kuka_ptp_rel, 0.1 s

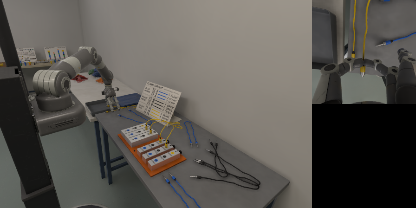R joints -49 75 1 55 -19 60 122, 527 532 940, 1 -3 -100, 5 -100 3, 0, tips 0 -13 158, 30 102 174, 0 8 161, -30 99 175. Torso joints 985. Base. Camera -30 -865 1619, 56 72 -41, 80 -60 3

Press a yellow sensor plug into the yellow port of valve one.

PTP_REL {A1 0.39, A2 -0.55, A3 0.11, A4 -0.33, A5 -0.42, A6 0.98, A7 -1.62}
GRIP(0.2)
